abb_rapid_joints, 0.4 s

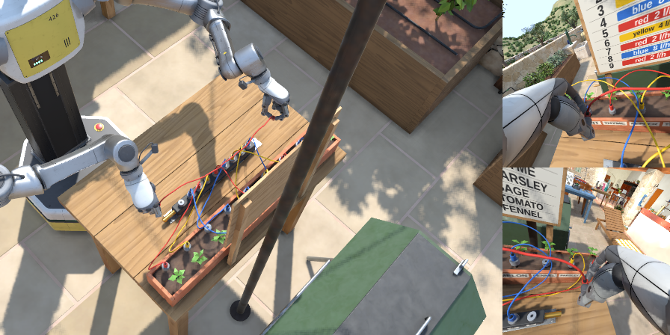R joints 71 42 -77 109 39 -84 118, 698 -71 212, 10 23 -97, 88 -47 -2, 0, tips 18 41 122, 19 65 124, 7 49 67, -11 47 60. L joints 34 57 -26 101 36 -72 67, 730 424 232, 19 -18 -97, -89 -46 -8, 0, tips 18 -40 122, 19 -64 123, 7 -49 68, -11 -47 60. Torso joints 784. Base. Camera 1230 -450 1708, -25 41 -88, 72 69 11
T_ROB_R: MoveAbsJ [71.0,42.2,-77.5,108.6,38.7,-83.8,118.4], vmax, fine, tool0;
T_ROB_R: g_MoveTo 0.0;
T_ROB_R: Set_thumb [18.2,41.4,121.5];
T_ROB_R: Set_index [19.0,64.6,123.6];
T_ROB_R: Set_middle [7.2,48.8,67.3];
T_ROB_R: Set_ring [-10.9,47.2,60.0];
T_ROB_L: MoveAbsJ [34.2,57.4,-26.5,101.1,35.8,-71.7,67.5], vmax, fine, tool0;
T_ROB_L: g_MoveTo 0.0;
T_ROB_L: Set_thumb [18.0,-40.4,121.9];
T_ROB_L: Set_index [19.4,-63.6,123.2];
T_ROB_L: Set_middle [7.3,-49.1,67.5];
T_ROB_L: Set_ring [-11.3,-47.3,59.6];
Set_torso [784.3];
Set_base [0.0,0.0,0.0];

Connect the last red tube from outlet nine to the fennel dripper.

T_ROB_R: MoveAbsJ [65.3,41.9,-75.2,107.8,29.3,-74.4,126.3], vmax, fine, tool0;
T_ROB_R: Set_thumb [20.2,66.1,109.5];
T_ROB_R: Set_index [24.3,37.7,105.7];
T_ROB_R: Set_middle [7.2,48.6,66.6];
T_ROB_R: Set_ring [-10.9,47.2,60.1];
T_ROB_L: MoveAbsJ [38.7,50.4,-23.7,93.8,36.6,-68.4,73.1], vmax, fine, tool0;
T_ROB_L: Set_thumb [23.2,-68.2,106.6];
T_ROB_L: Set_index [24.3,-38.6,108.5];
T_ROB_L: Set_middle [7.3,-49.1,67.6];
T_ROB_L: Set_ring [-11.3,-47.2,59.7];
Set_torso [783.5];
